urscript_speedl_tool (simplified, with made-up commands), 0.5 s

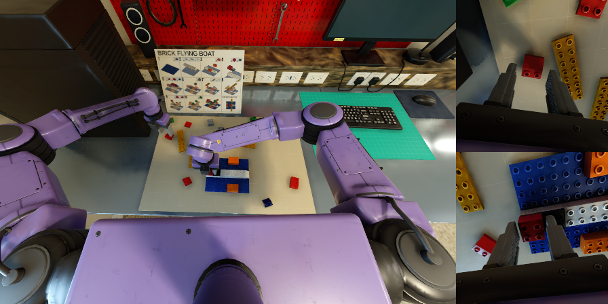R -81 623 226, 0 100 0, 100 0 -4, 41. L -301 622 427, 0 100 0, 95 0 -30, 43. Base. Head -1 63. Camera 683, 0 89 45, 100 0 0

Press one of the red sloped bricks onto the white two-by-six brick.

right: speedl(in_tool([0.000, 0.000, -0.040, 0.00, 0.00, 0.00]), a=5)
right: rq_move(145)
left: speedl(in_tool([0.000, 0.000, 0.000, 0.00, 0.00, 0.00]), a=5)
left: rq_move(137)
set_base([0.000, 0.000, 0.000])
set_head([0.00, 0.00])
